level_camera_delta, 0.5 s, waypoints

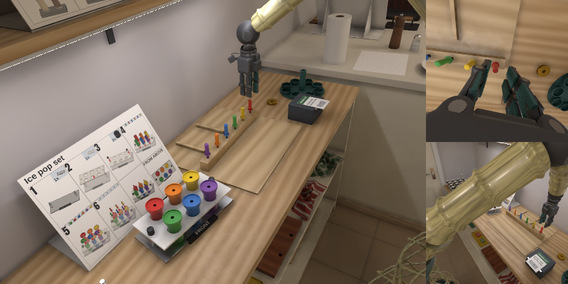R 97 604 1208, 0 100 0, 65 0 76, 35. Base. Camera 1616, -5 58 82, 100 8 0

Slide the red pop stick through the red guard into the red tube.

R501565497500500500500 B500500500
